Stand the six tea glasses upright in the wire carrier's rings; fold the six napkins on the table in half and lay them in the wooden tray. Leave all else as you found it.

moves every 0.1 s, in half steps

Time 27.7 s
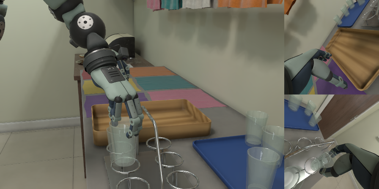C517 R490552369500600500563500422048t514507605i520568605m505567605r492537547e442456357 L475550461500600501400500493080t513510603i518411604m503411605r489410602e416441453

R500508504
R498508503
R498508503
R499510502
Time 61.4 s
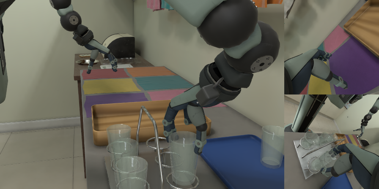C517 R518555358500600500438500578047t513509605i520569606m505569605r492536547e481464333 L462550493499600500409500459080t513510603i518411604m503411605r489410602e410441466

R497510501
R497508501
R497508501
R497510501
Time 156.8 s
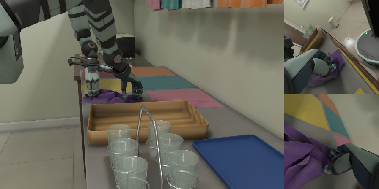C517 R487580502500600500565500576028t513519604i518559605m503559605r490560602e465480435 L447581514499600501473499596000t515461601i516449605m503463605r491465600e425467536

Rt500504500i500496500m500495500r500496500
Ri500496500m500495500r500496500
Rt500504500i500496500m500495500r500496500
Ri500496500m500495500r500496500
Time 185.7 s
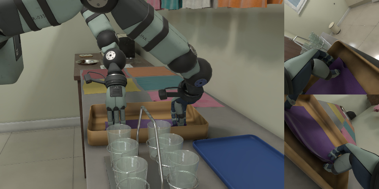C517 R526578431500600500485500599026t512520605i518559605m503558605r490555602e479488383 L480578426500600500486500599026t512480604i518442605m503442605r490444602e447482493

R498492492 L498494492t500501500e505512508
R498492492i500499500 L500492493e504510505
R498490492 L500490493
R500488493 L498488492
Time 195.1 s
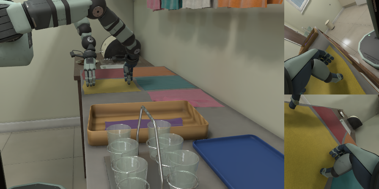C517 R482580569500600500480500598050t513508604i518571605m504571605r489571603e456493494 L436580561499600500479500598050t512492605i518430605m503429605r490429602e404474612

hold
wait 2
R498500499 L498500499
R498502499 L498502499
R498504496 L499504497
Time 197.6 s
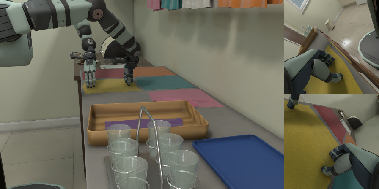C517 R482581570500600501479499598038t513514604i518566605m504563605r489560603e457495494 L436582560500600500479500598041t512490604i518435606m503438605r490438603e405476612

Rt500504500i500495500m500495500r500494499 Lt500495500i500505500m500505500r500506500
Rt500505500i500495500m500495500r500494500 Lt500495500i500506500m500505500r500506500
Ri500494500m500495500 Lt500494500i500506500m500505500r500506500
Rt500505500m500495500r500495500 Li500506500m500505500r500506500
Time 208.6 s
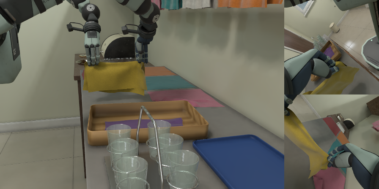C517 R498544503500600500480500598000t516546600i517555604m504531601r489542603e466473423 L453544495499600500480500598000t514471604i518460605m504463605r490461602e398454543

R523496474 L522496479
R530494469500504500500 L527494474500504500500t502472487
R535494465 L532494470
R536494464500504500500 L536494468501504498500i496519490
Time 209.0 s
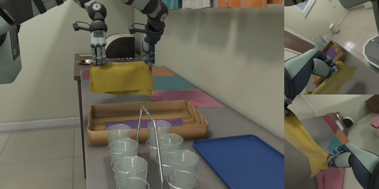C517 R505543497500600500482500598000t516546600i517555604m504531601r489542603e468473420 L460543490499600500482500598000t515471604i519460605m504463605r490461602e405454540

R537494462 L536494468
R537494462500504500500 L536494468500504500500
R537494462 L535494470t502471486
R531496460502502501500 L531496465500502500500
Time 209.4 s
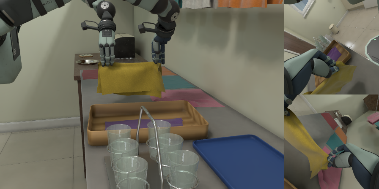C517 R514542489500600500484500599000t516546600i517555604m504531601r489542603e470475416 L468542484499600500485499599000t514471604i518460605m504463605r490461602e412455535

R526496457 L527496460499502497500
R522496452500502500500 L520498456
R517498449 L513498452500502500500
R508500449 L507498450
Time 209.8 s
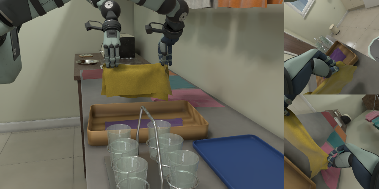C517 R518542479499600500485500599000t516546600i517555604m504531601r489542603e471475410 L473542474500600501486499599000t514471604i518460605m504463605r490461602e418456529

R506500448 L503502448
R505502449 L503504448
R504510451 L504510451
R503522457 L502524459
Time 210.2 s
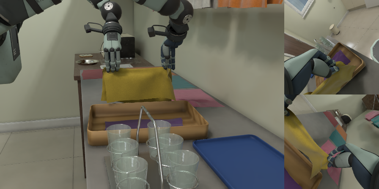C517 R520544469500600500485500599000t516546600i517555604m504531601r489542603e472473403 L474544463500600501486499599000t514471604i518460605m504463605r490461602e423457523

R502534466 L502532466
R502532478 L500532477
R501524487 L498524487
R499512495 L498512496
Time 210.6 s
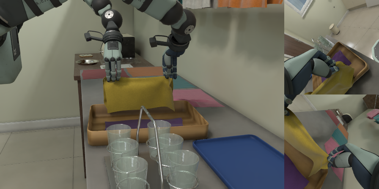C517 R521550464499600500485500599000t516546600i517555604m504531601r489542603e473475400 L475550459500600501486499599000t514471604i518460605m504463605r490461602e428460519

L496504500
hold
hold
hold
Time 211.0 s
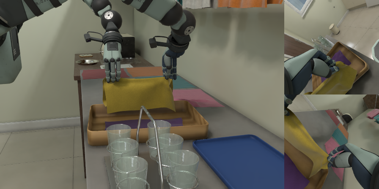C517 R520550464500600500485500599000t516546600i517555604m504531601r489542603e473475400 L475551459500600501486499599000t514471604i518460605m504463605r490461602e429460519

hold
hold
R497506489 L499504490
R499512478501502498500 L499512478
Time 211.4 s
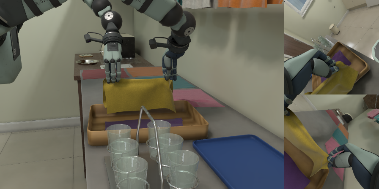C517 R520551463500600500486500599000t516546600i517555604m504531601r489542603e473475400 L475551458500600501486499599000t514471604i518460605m504463605r490461602e429461518

R502516473 L501516472500498500500
R502516473 L501516472
R501516475 L501516475
R500518477498500499500 L500518477497500501500
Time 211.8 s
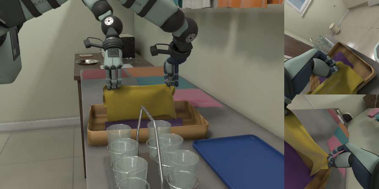C517 R521555457500600501486499599000t516546600i517555604m504531601r489542603e473476397 L476555452500600501486499599000t514471604i518460605m504463605r490461602e432463514

R500520477 L499518478
R501520479 L499520478
R501520479 L499520478
R501520479 L500522481
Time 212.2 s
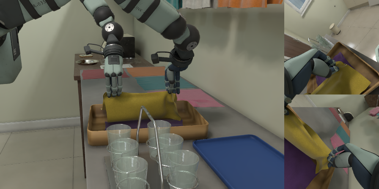C517 R522560452500600500486500599000t516546600i517555604m504531601r489542603e474477395 L477560447499600500486500599000t514471604i518460605m504463605r490461602e436467511

R500522481 L500522481
R500522481 L500522481
R500522481 L498522480
R500522481 L500522481e515524490
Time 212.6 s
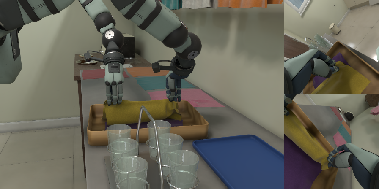C517 R523565448500600500486500599000t516546600i517555604m504531601r489542603e475480393 L477565443500600500486500599000t514471604i518460605m504463605r490461602e439470507

R501522482 L500522481
R501522482 L499522483
R500522484 L499524483
R500522484 L500524484
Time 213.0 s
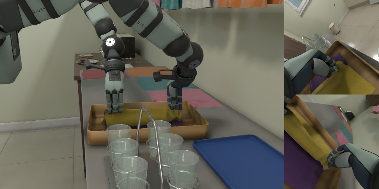C517 R523570444500600500486500599000t516546600i517555604m504531601r489542603e476483391 L478570439500600500486500599000t514471604i518460605m504463605r490461602e442475504

R500522484 L499524486
R499522483 L499522483
R500520481 L498520480
R502516478 L499516478
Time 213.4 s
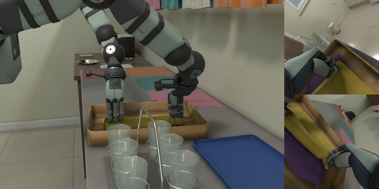C517 R524575441500600500486500599000t516546600i517555604m504531601r489542603e477486390 L478575435500600500486500599000t514471604i518460605m504463605r490461602e444479501

R502512473 L501514475
R501510475 L501510475
R499506486 L498504485
R498500496
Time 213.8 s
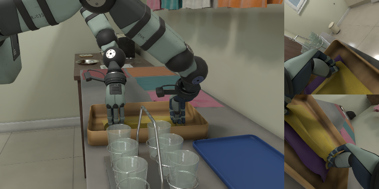C517 R525577436500600500486500599000t516546600i517555604m504531601r489542603e478488388 L479577430500600500486500599000t514471604i518460605m504463605r490461602e445482497

hold
hold
L497498501
hold
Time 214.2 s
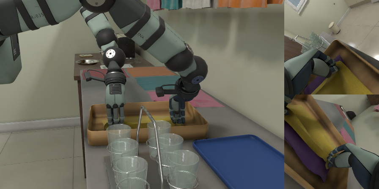C517 R524577436500600500486500599000t516546600i517555604m504531601r489542603e477488388 L479577430500600500486500599000t514471604i518460605m504463605r490461602e445482497

hold
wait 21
R498494503 L497494505t502472486
R497488510 L497488510
R495480516 L496482514
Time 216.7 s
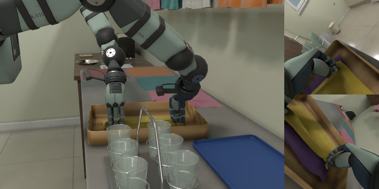C517 R524576436500600500486500599000t516546600i517555604m504531601r489542603e477487388 L479576431500600500486500599000t515471604i518460605m504463605r490461602e445481498

R494476517 L494476517
R494470522 L493470524
R493464526 L495466527
R494464529 L494464529
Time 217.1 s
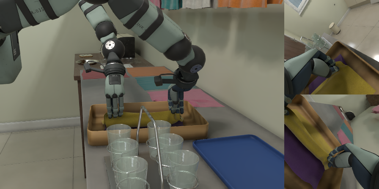C517 R524570441500600500486500599000t516546600i517555604m504531601r489542603e476483390 L478570436500600500486500599000t515471604i518460605m504463605r490461602e442476502

R494464529 L494464529
R494464529e497490505 L494464529
R494462529 L494464529
R493462526 L494464529
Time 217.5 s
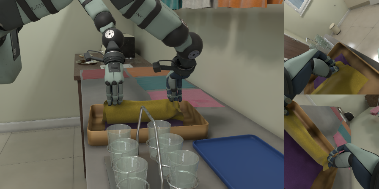C517 R523563447500600500486500599000t516546600i517555604m504531601r489542603e475479391 L478563442500600500486500599000t515471604i518460605m504463605r490461602e439470507

R492462528 L494464529
R494464529 L494464529
R494464529 L494464529
R494462529 L494464529
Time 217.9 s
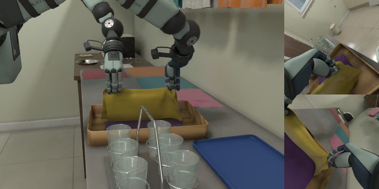C517 R522555453500600500486500599000t516546600i517555604m504531601r489542603e473475394 L477555448500600500485500599000t515471604i518460605m504463605r490461602e434465512

R494464529 L492464528501500498500
R494464529 L492466528
R493466531 L493468531e481488528
R494470534 L494470534
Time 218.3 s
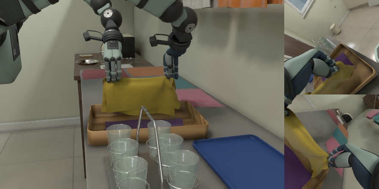C517 R521548459500600500486500599000t516546600i517555604m504531601r489542603e472472397 L476548454500600500485500599000t515471604i518460605m504463605r490461602e429460517

R494472536 L494472536
R493476538 L493476538
R492480540 L492480540
R491488541 L492486544
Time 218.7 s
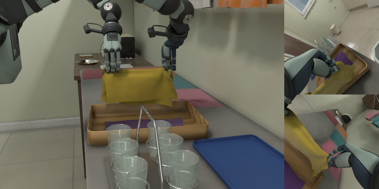C517 R520543467500600500486500599000t516546600i517555604m504531601r489542603e471472401 L475543462500600500485500599000t515471604i518460605m504463605r490461602e424457522

R492492544 L492494544
R492498544 L492498544
R493500542 L493500542
R493500538 L493500538
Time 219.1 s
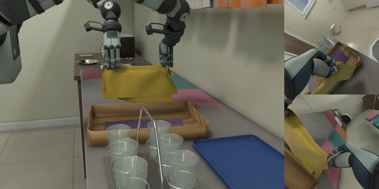C517 R518542477500600500486500599000t516546600i517555604m504531601r489542603e471473407 L473542471500600500485500599000t515471604i518460605m504463605r490461602e420457528

R493500531 L493500531
R494500522 L494500522
R495500516 L496500514
L498500508
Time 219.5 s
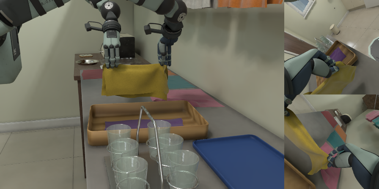C517 R517543482500600500486500599000t516546600i517555604m504531601r489542603e471475411 L472543477500600500486501599000t515471604i518460605m504463605r490461602e418457531

hold
hold
hold
hold
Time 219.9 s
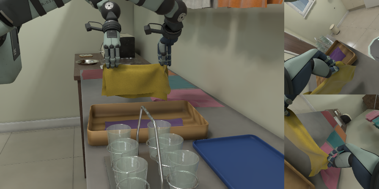C517 R518543482500600500486500599000t516546600i517555604m504531601r489542603e471475411 L472543477500600500485500599000t515471604i518460605m504463605r490461602e418457531

hold
R497498501 L497498501
hold
hold
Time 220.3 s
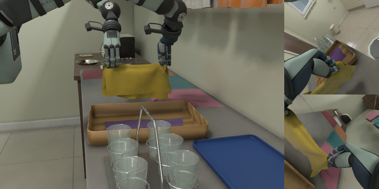C517 R518543483500600500486500599000t516546600i517555604m504531601r489542603e471475412 L472543478500600500485500599000t515471604i518460605m504463605r490461602e418457531

hold
hold
hold
hold
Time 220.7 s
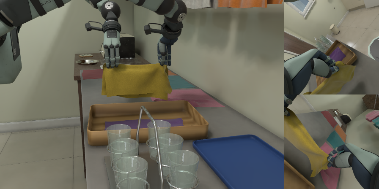C517 R518543483500600500486500599000t516546600i517555604m504531601r489542603e471475412 L472543478500600500485500599000t515471604i518460605m504463605r490461602e418457531

hold
hold
hold
hold
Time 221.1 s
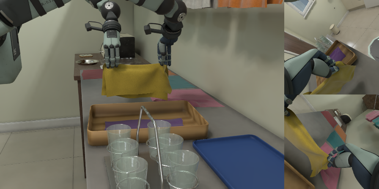C517 R517543483500600500486500599000t516546600i517555604m504531601r489542603e471475412 L472543478500600500485500599000t515471604i518460605m504463605r490461602e418457531

hold
hold
hold
hold
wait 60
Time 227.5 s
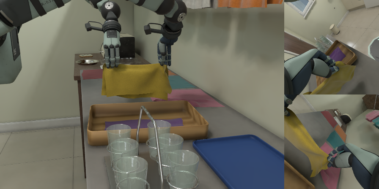C517 R518543483500600500486500599000t516546600i517555604m504531601r489542603e471475412 L472543478500600500485500599000t515470604i518459605m504463605r490461602e418457531

R497504498 L497504498
R497510498 L497510498
R498516499 L497516498
R499520497 L499520497
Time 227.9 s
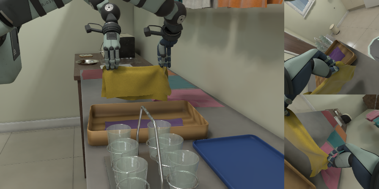C517 R517545483500600500486500599000t516546600i517555604m504531601r489542603e471476412 L472545477500600500486500599000t515470604i518459605m504463605r490461602e419457531

R500526493 L500526493
R498530487 L500530488
R500528481502500501500 L500528481
R502522473 L499522474
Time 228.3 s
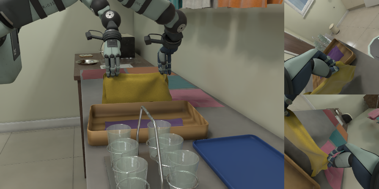C517 R518551481500600500486500599000t516546600i517555604m504531601r489542603e473478411 L473551475500600500486500599000t515470604i518459605m504463605r490461602e423460529

R504518467 L501516468
R502512466 L502514466
R502512466 L502514466
R501514468 L501514468
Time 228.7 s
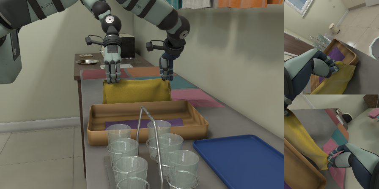C517 R519554474500600501486499599000t516546600i517555604m504531601r489542603e474478407 L474555468500600500486500599000t515470604i518459605m504463605r490461602e427462525

R501516468 L501516468500500500500
R503516469 L502516471
R503518469 L502518471
R502518471 L500518469
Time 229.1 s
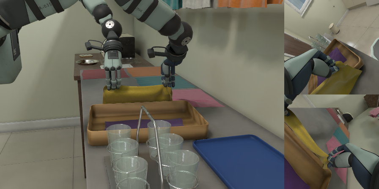C517 R520558467500600501486499599000t516546600i517555604m504531601r489542603e475479403 L475558462500600500486500599000t515470604i518459605m504463605r490461602e431465521

R502518471 L500518469
R503518469 L502518471
R503516469 L503516469
R502516471 L501516468e519522484
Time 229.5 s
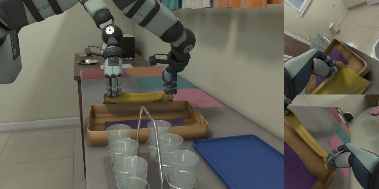C517 R521562461500600501486499599000t516546600i517555604m504531601r489542603e475480399 L475562456500600500486500599000t515470604i518459605m504463605r490461602e435468516

R500516469 L500516469
R501514468 L500516469
R503514469 L503514469
R503516469 L501514468
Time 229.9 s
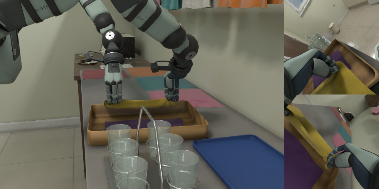C517 R522566453500600501486499599000t516546600i517555604m504531601r489542603e476481396 L477566448500600500486500599000t515470604i518459605m504463605r490461602e439471512

R502516471 L500516469
R502516471 L502516471
R502516471 L502516471
R502516471 L500518469
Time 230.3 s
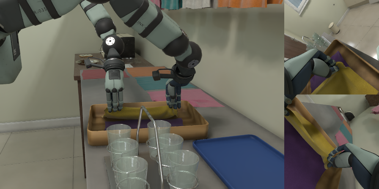C517 R523570447500600501486499599000t516546600i517555604m504531601r489542603e477483392 L478570441500600500486500599000t515470604i518459605m504463605r490461602e441475506

R502518471 L501520472
R502520471 L501518472
R502518473 L501518472
R502516473 L501518472
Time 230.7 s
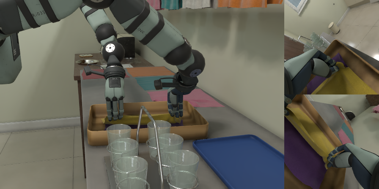C517 R523574441500600501486499599000t516546600i517555604m504531601r489542603e477486390 L478574436500600500486500599000t515470604i518459605m504463605r490461602e444479501

R501514475 L501514475
R499510478 L499510478
R500506484 L498506485
R500502488 L497504489
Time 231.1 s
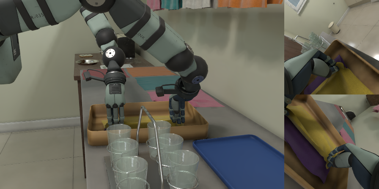C517 R524577435500600501486499599000t516546600i517555604m504531601r489542603e477488387 L479577430500600501486499599000t515470604i518459605m504463605r490461602e445482497

R499500495
hold
hold
hold
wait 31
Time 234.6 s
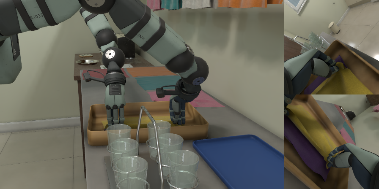C517 R524577435500600501486499599000t516546600i517555604m504531601r489542603e478488387 L479577429500600501486500599000t515470604i518459605m504463605r490461602e445483496

R497498501498498499500t500516490r500501500 L498498499499500502500t502473487m501508495
R498498499t499505496i500491498m499507502r500505500 Lt501482493i498509496m500500498r499494501
R499496497t497486503i500499500m498518504r500511500 L499496497t499499499i499493500m500488501r499487501
R500496493t497474504i500504501m499528506r500514500 L500496493t498510501i500484501m500482501r500480500
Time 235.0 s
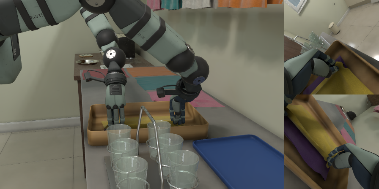C517 R525577434500600500485500599000t516542601i518555605m503540603r489550602e477488387 L479577429499600500486500599001t514469603i518456605m503456605r489453603e445483496

R498494492t497472504i500505501m500522503r501509499 L501494491t498513501i500482500m500484500r500483500
R496494491t497479502m501514500r500508500 L500494493i500486500m500488499r501491499
R496492491t499492500m501508499 L500492493t500505500
R498492492t500499500m500503500 L498492492t500501500i500498500m500497500
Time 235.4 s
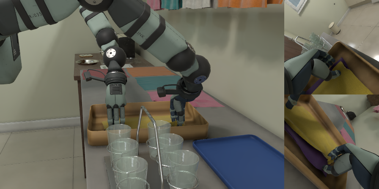C517 R525576432500600500485500599030t512517604i518560605m504560605r489559602e477487386 L480576427499600500486500599028t513481604i518440605m503441605r490441602e445483495

R498490492 L498490492r500499500
R498488492 L498490492
R498486492 L500488493
R500484493 L500486493
